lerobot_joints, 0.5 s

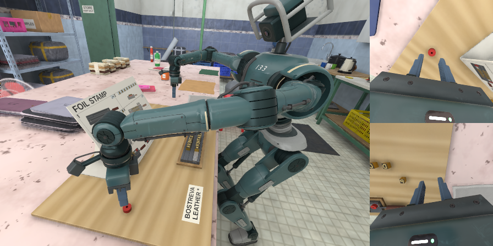R joints 102 62 -105 103 -86 85 40, 452 -321 119, 0 0 -100, 0 -100 0, 32. L joints 97 38 -118 47 -70 77 19, 599 401 83, 0 1 -100, 24 -97 -1, 38. Torso joints 300. Base. Camera 478 714 480, -9 -87 -48, -100 7 6
{"right_j1.pos": 102.0, "right_j2.pos": 62.4, "right_j3.pos": -105.0, "right_j4.pos": 102.8, "right_j5.pos": -85.7, "right_j6.pos": 84.6, "right_j7.pos": 39.7, "right_grip.pos": 29, "left_j1.pos": 97.4, "left_j2.pos": 38.1, "left_j3.pos": -118.0, "left_j4.pos": 46.7, "left_j5.pos": -69.7, "left_j6.pos": 77.4, "left_j7.pos": 19.0, "left_grip.pos": 35, "t1.pos": 300.0, "forward.pos": 0.0, "left.pos": 0.0, "turn_left.pos": 0.0}

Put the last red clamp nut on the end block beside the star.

{"right_j1.pos": 101.9, "right_j2.pos": 62.4, "right_j3.pos": -105.0, "right_j4.pos": 102.8, "right_j5.pos": -85.8, "right_j6.pos": 84.5, "right_j7.pos": 39.7, "right_grip.pos": 29, "left_j1.pos": 95.2, "left_j2.pos": 37.7, "left_j3.pos": -120.4, "left_j4.pos": 47.7, "left_j5.pos": -68.6, "left_j6.pos": 72.6, "left_j7.pos": 19.2, "left_grip.pos": 35, "t1.pos": 300.9, "forward.pos": 0.2, "left.pos": 0.1, "turn_left.pos": 0.0}
